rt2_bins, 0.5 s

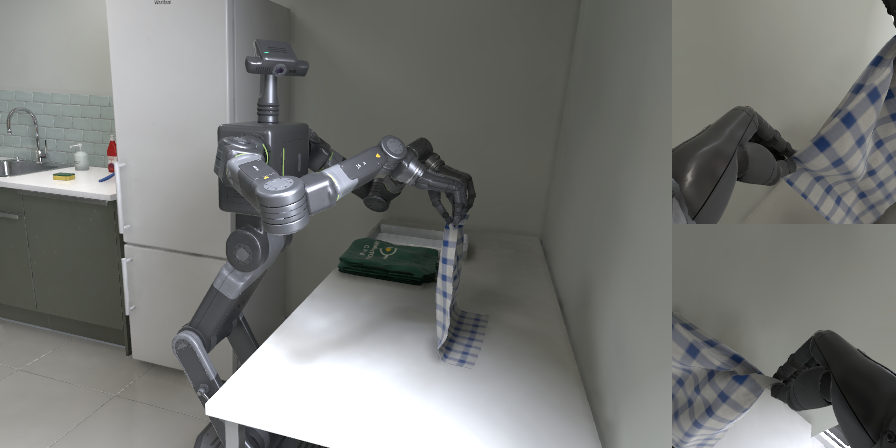R 556 -150 1169, 36 8 -93, 91 20 37, 0, tips 15 35 126, 20 50 126, 4 50 126, -13 47 122, -28 49 110. L 562 99 1140, 34 -12 -93, -88 31 -36, 0, tips 14 -36 126, 21 -50 125, 3 -51 126, -12 -47 121, -28 -49 109. Base. Camera 629 -1311 1450, -29 92 -26, 95 31 4

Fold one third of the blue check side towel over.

0 89 128 89 125 138 129 255 128 128 128 128 128 128 128 128 128 128 128 128 128 128 128 90 128 89 131 137 128 255 128 128 128 128 128 128 128 128 128 128 128 128 128 128 128 128 128 128
